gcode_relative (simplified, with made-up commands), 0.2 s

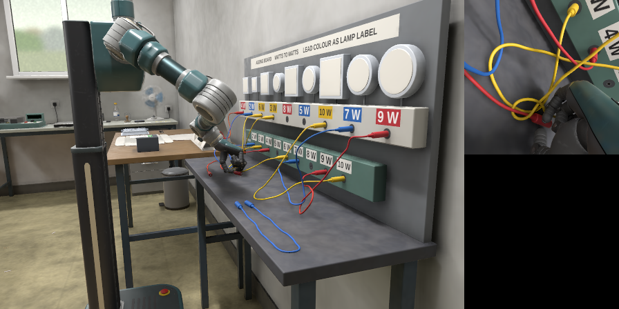R 415 -54 785, 6 -32 -94, 99 13 2, 0, tips 18 37 106, 19 60 102, 6 43 70, -10 41 61, -22 41 56. Base. Camera 124 -1269 1085, 22 96 -18, 97 -23 -3

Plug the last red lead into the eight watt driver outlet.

G91 G1 X0.0 Y0.0 Z0.0 A0.0 B0.0 C0.0 S10.3
M100 (thumb) 0.0 -0.9 0.6
M100 (index) -0.8 2.3 1.9
M100 (middle) 0.0 0.2 1.4
M100 (ring) 0.1 -1.1 1.1
